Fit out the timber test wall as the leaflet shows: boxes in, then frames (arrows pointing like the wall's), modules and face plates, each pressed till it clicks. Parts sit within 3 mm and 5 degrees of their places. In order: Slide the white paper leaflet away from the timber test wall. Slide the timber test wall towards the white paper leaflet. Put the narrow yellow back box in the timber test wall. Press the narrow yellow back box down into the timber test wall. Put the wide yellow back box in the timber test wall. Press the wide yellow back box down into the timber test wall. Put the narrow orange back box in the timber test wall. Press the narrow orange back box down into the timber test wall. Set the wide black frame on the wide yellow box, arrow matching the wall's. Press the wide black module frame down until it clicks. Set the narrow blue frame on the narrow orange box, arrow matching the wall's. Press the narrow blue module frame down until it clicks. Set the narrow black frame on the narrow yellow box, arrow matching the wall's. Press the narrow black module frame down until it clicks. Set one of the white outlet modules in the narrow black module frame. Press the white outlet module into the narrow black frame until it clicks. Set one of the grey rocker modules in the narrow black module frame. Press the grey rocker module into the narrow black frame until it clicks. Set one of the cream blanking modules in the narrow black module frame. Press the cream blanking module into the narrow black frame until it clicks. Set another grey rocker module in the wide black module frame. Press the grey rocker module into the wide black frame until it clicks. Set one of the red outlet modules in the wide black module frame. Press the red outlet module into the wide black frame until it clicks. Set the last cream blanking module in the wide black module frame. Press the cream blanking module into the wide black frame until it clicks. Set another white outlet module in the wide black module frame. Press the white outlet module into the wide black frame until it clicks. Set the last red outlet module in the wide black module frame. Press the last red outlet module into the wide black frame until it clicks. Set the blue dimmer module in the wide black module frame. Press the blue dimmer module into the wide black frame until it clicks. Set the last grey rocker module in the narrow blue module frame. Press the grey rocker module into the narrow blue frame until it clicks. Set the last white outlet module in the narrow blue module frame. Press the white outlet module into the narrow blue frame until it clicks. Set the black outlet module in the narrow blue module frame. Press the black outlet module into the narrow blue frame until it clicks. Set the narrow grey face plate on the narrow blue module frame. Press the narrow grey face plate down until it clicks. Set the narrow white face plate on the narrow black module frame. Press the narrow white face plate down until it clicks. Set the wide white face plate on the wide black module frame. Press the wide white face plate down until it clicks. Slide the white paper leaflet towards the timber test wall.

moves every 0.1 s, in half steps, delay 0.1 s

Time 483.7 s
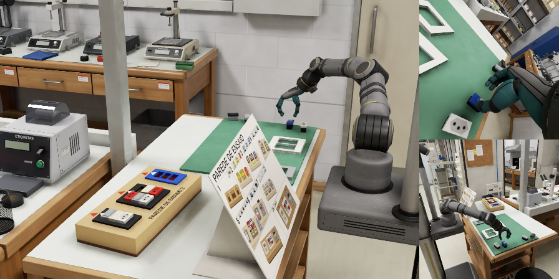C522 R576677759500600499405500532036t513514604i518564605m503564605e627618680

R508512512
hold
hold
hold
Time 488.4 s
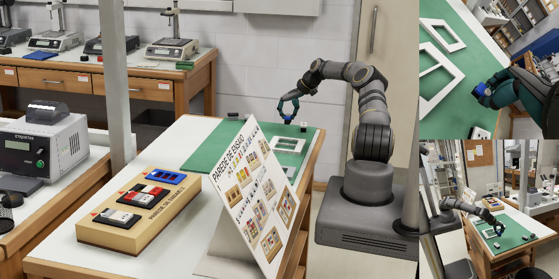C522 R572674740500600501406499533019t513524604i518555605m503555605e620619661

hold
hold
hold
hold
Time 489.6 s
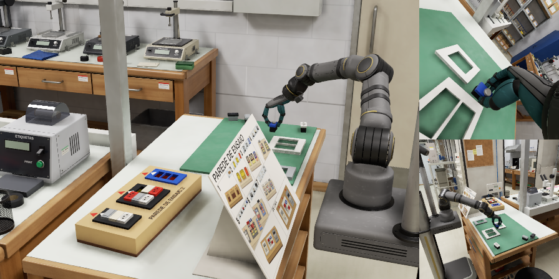C522 R554673719500600501406500534019t513524604i518555605m503555605e619605649

R385492372500502500500
R385492372
R385492372500502500500
R385490375501502498500
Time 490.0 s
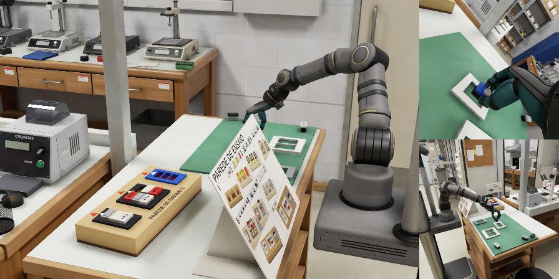C522 R536672699500600501406500535019t513524604i518555605m503555605e612594641

R384490374
R385490375500502500500
R385492372500502500500
R385490372
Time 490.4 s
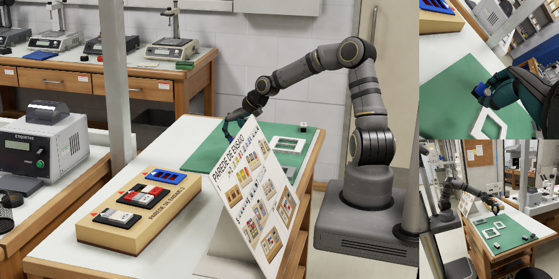C522 R514670676501600502407500536019t513524604i518555605m503555605e596587630

R385490372500502500500
R384488374500502500500
R384490374500504500500e425508449
R384490374
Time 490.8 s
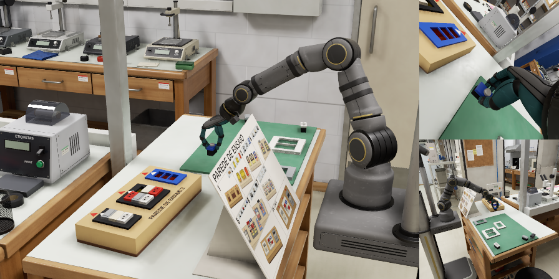C522 R498669659501600501407501537019t513524604i518555605m503555605e587586623

R385492372
R385490372502502501500
R385492372
R385490372503502500500
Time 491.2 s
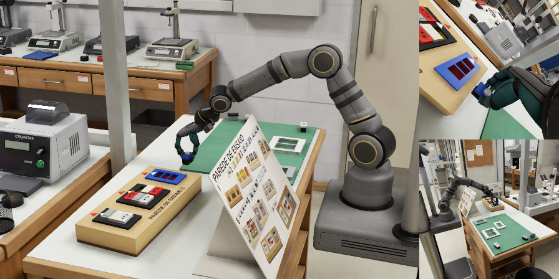C522 R477668636502600502408501539019t513524604i518555605m503555605e571591613

R386492374
R388492378500502500500
R402496392
R419502410
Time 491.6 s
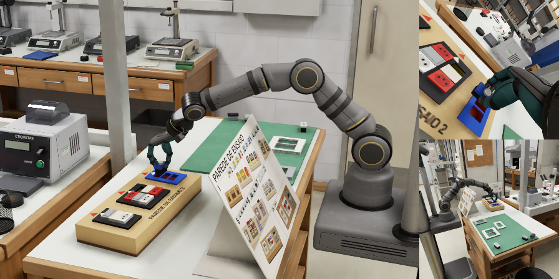C522 R460666618502600503408501539019t513524604i518555605m503555605e560599607

R446512440
R469522465
R486522486
R495518496t501510497i499495499m501495498
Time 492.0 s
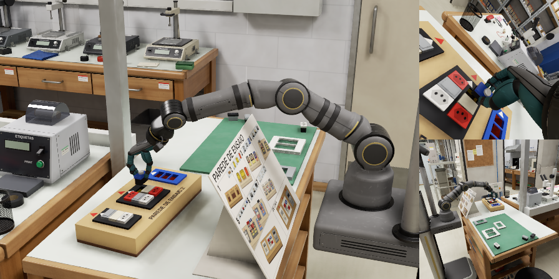C522 R449668606503600502408501540019t513524604i518555605m503555605e551610601

hold
hold
hold
hold
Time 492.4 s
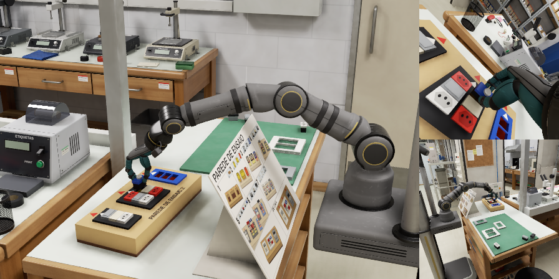C522 R449670605502600502408501540019t513524604i517556605m504555605e550611601

hold
hold
R503500503
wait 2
R502498504
R500498503
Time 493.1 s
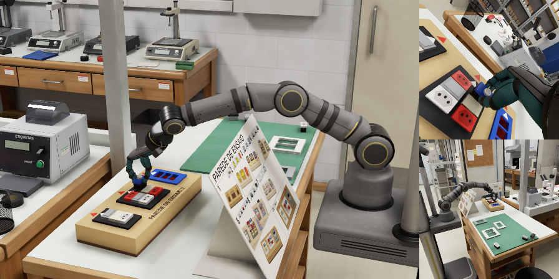C522 R449671606502600502408501540019t514524604i517556605m504555605e551610601

hold
hold
R502502501503496503500
R503506503503492505500
R503508503
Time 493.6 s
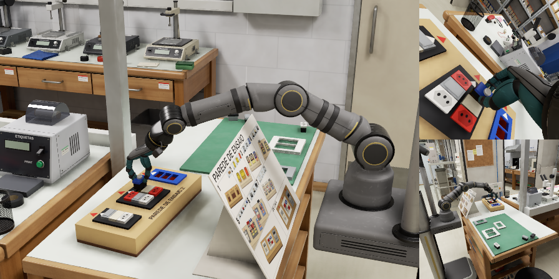C522 R449671606501600503408499538019t514524604i517556605m504555605e551610601

R503508503
R502508501
R500508500
R500508500
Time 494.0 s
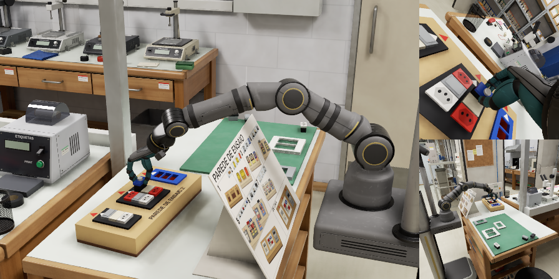C522 R449672606499600504407498536019t514524604i517556605m504555605e552609601

R502508501
R500508503
R502508501
hold
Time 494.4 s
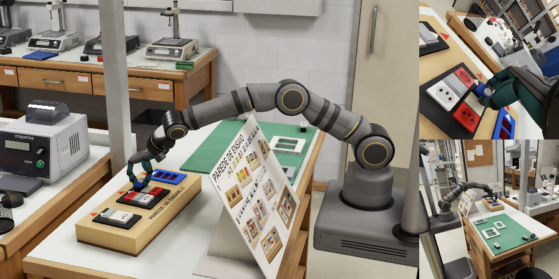C522 R449674606499600504407498536019t514524604i517556605m504555605e551609601

hold
hold
Rt499509498
hold
Rt500505499i500497499m500498499
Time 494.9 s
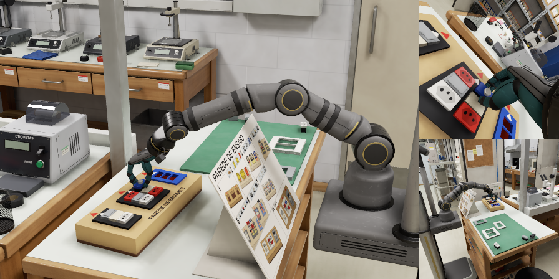C522 R449674606499600504407498536019t514524604i517556605m504555605e551610601

R500498503t501500500i500501500m500499500
Rt501499500m500501500
Rt500499500i500502500m500502500
Rt500498500i500502500m500503500
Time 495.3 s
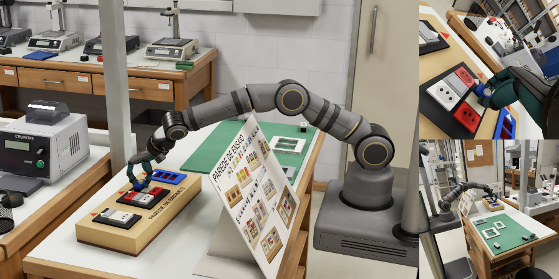C522 R449674606499600504407498536021t514522604i517557605m504556605e551610601

Ri500503500m500503500
Rt500498500i500502500
Rt499498500m500502500
Rt499498500i500501500
hold
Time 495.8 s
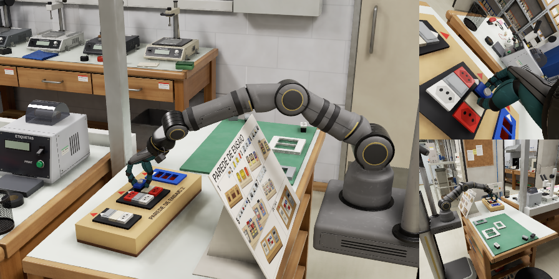C522 R449674606499600504407498536028t513519604i517560605m504560605e551610601

R500494500
R500482500t500499500
R502468501
R502464501
R500468503t500502500i500498500m500498500
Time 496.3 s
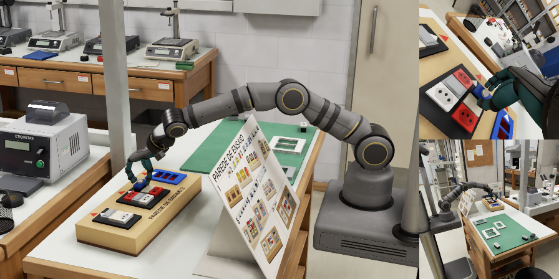C522 R449671606499600504407498536029t513518604i517560605m504560605e552609601

R500480503t500508500i500493500m500492500
R500488503t500511500i500489500m500489500
Rm500492500
Rt501510497i500494498m500497499
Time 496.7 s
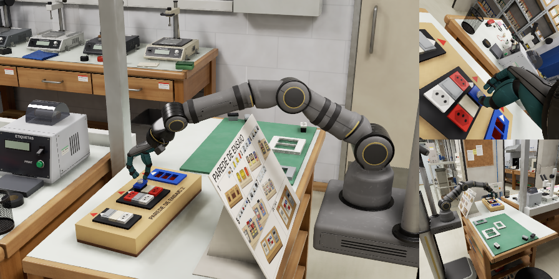C522 R449668606499600504407498537010t513528604i517551605m504551605e552608601

Rt500499500i500499500m500499500
Rt500501500i501500500
Rt501514495i500490497m500494498
Rt499499501i500500501m500499500
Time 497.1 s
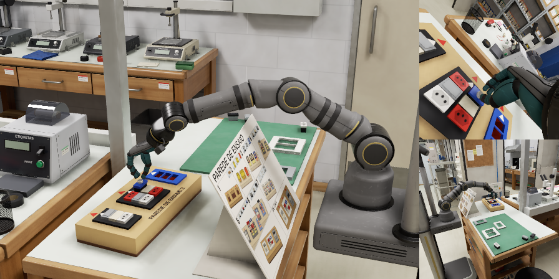C522 R449668606499600504407498536006t513530604i518549605m504550605e552608601

Rt500501500i500499500m500499500
Rt501506498i499496498m500498499
R502506501497504500500t500501500i500499500m499500500
R502512501496508499500t501513495i499491497m500496498
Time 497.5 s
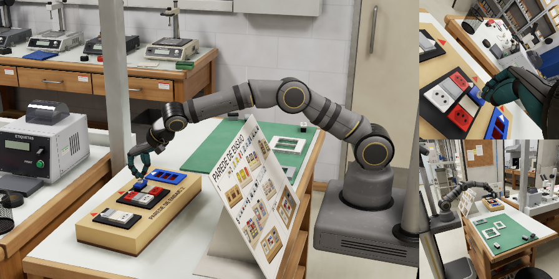C522 R449668606499600504407498537000t513536602i517545604m504546604e552608601

R502522501496510499500t501506498i500495499m500499500
R500526500496508499500t500494502i500503501m500502501
R500530500m500503502
R502534501t500494502
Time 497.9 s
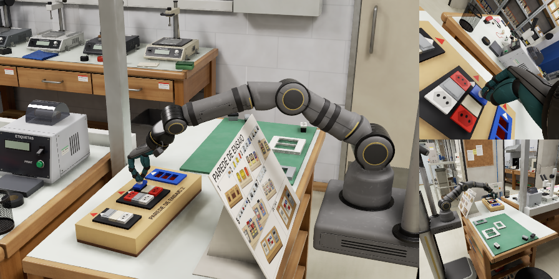C522 R449671606500600501409499541000t513535603i517546605m504547605e551609601

R500532503t500495502
R500534503i501503501
R500538503t500494502i501504501
R499532502i501504502
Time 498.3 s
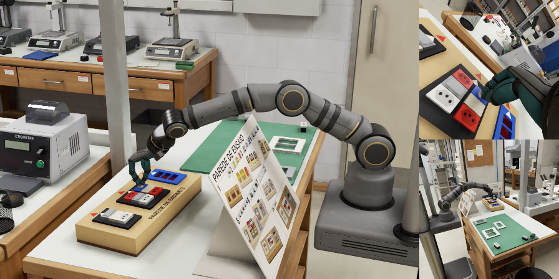C522 R449673606499600501409499541000t512534603i518546605m504548605e551610601

Rt501493502i500501501
Ri500499500
Rt502491503
Ri500498499
Rt503490503
Rt503489503
R500524503t503486503i500503500m500502500
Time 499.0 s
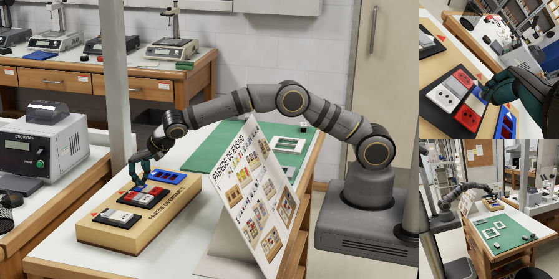C522 R449673606499600501409499541001t512534603i518547605m504548605e551610601

R500516503t503485503
R500504500t503480502i500506500m500505500
R501488498t503473501i500510500m500510500
R500466500t501482499i500515500m500513500
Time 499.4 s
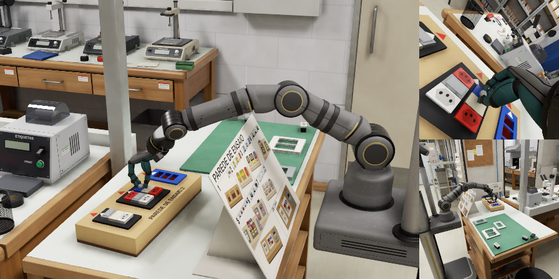C522 R449674606500600501409500541024t515517606i518554605m504553605e551610601

R502460501t499493499i500511500
R502470504t498503499i500505500
R500482503t498506500
Rt499505500m500501500
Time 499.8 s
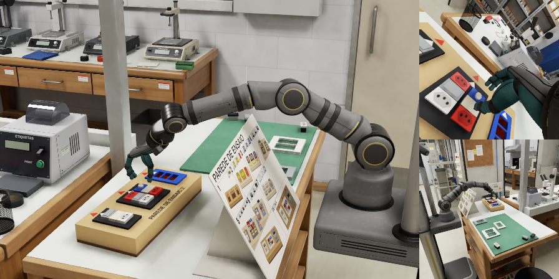C522 R449669606500600501409500541040t514511605i518564605m504563605e552609601

hold
hold
hold
B500497500
B500488500
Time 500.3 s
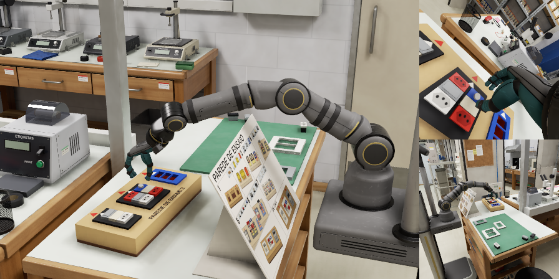C522 R449668606500600501409500541036t513515605i518564605m504564605e552609601

B500475500
B501461500
B501449500
B501440500
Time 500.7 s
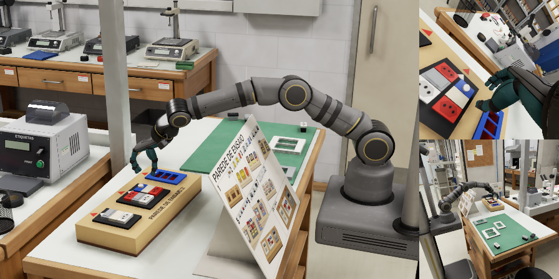C522 R453668619500600501409500541036t513515605i518564605m504564605e556609614

B500434500
B501431500
B501430500
B501433500
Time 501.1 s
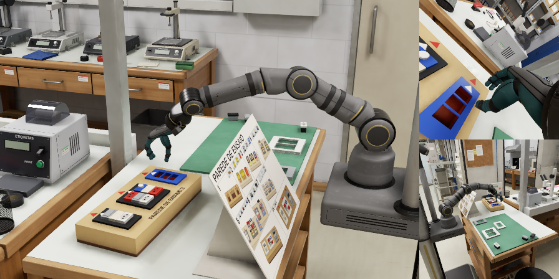C522 R462668644500600501409500541036t513515605i518564605m504564605e564609639

B500439500
B501449500
B501460500
B501473500
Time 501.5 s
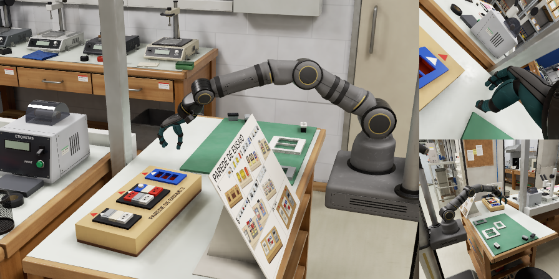C522 R468668663500600501409500541036t513515605i518564605m504564605e570609656

B500487500
hold
hold
hold
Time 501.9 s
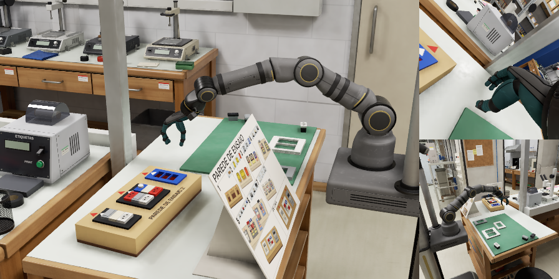C522 R470668667500600501409500541036t513515605i518564605m504564605e572609662

hold
R514500521500498500500
R527502543
R548506580500494500500
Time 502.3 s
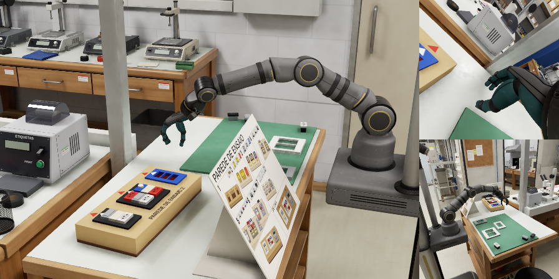C522 R471669669500600501409500541036t513515605i518564605m504564605e573607664

R565508610500490500500
R579510631500488500500
R587510643498486499500
R589512647498484499500
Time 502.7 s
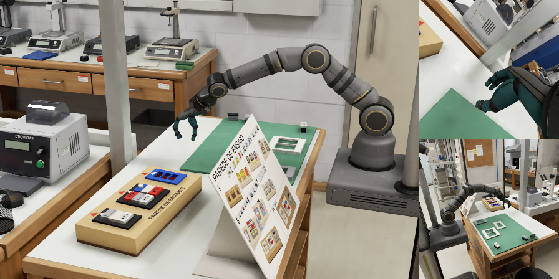C522 R480670685500600501407499536036t513515605i518564605m504564605e580600670

R590512649498482499500
R590512649500480500500
R590512649500480500500
R589512650500478500500
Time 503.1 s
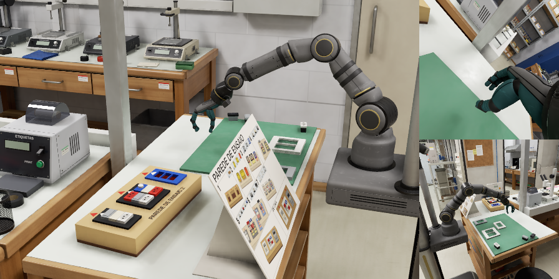C522 R497672712500600501403499525036t513515605i518564605m504564605e593596688

R591512652498478499500
R591512652498478499500e575544600
R591512652500480500500e572554592
R589512650500480500500
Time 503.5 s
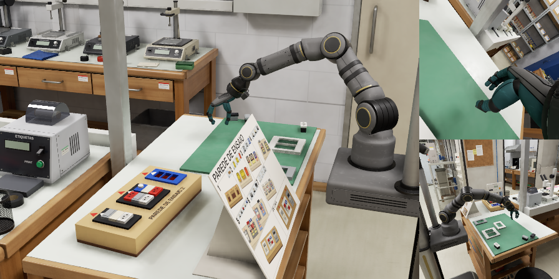C522 R512674736500600500401500513036t513515605i518564605m504564605e605602704

R589512650500482500500
R590512649500482500500
R588512645500484500500
R580512630500486500500
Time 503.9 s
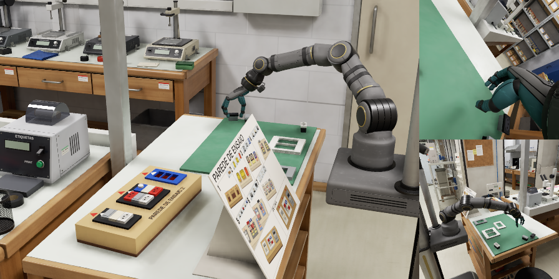C522 R526676759500600500400500503036t513515605i518564605m504564605e613613714

R565512610
R548512580500494500500
R533512555
R520510532501498498500
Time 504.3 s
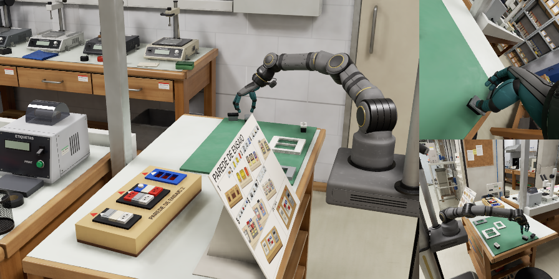C522 R536678775499600500400499498036t513515605i518564605m504564605e612623719

R510508519
R504504508
hold
hold
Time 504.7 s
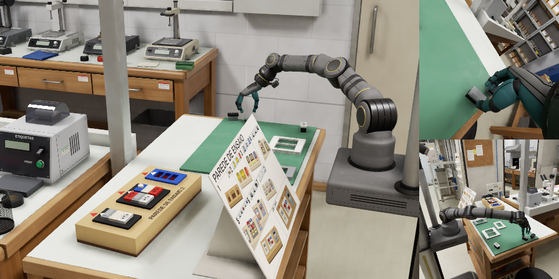C522 R537679777500600500400500498036t513515605i518564605m504564605e611626719

hold
hold
hold
R500500497
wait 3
R498506499
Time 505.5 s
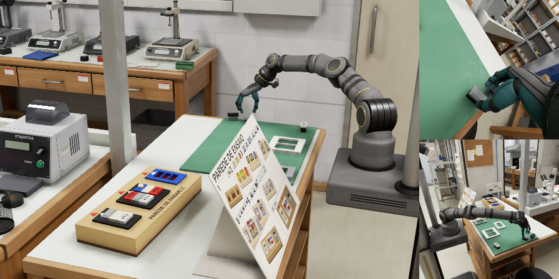C522 R537679777500600500400500498036t513515605i518564605m504564605e611625719

R498514499500498500500
R498526499
R497530500
R497528500
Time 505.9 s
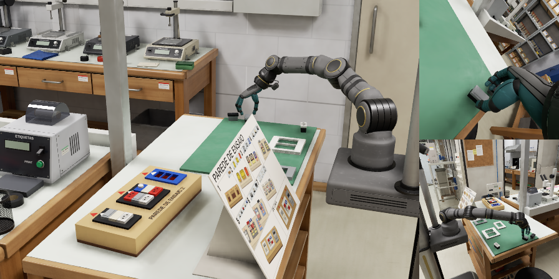C522 R537682777500600500400500497036t513515605i518564605m504564605e611626719

R498522499t500503500i500498500m500497500
R500514500t500508500i500492500m500492500
R500508500t500502500i500498500m500499500
Rt500506499i499496500m500498500
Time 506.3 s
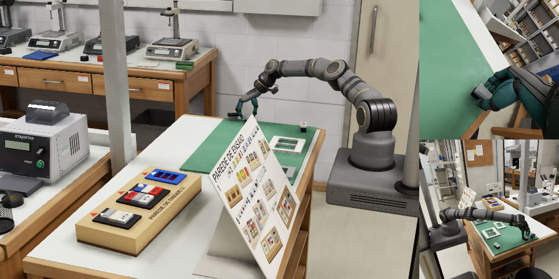C522 R537685777500600500400500497027t513519605i518559605m504559605e611628720

Rt499504500i500497500m500496500
Ri500495500
Rt500504500i500495500m500495500
Rt500502499i500499499m500500499
